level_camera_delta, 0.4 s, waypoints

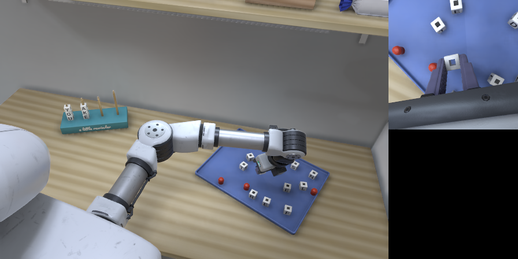R 238 787 660, -15 91 39, 93 0 36, 21. Base. Camera 867, 1 68 73, 100 -2 0

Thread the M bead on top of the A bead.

R403484543500504501479 B500500500
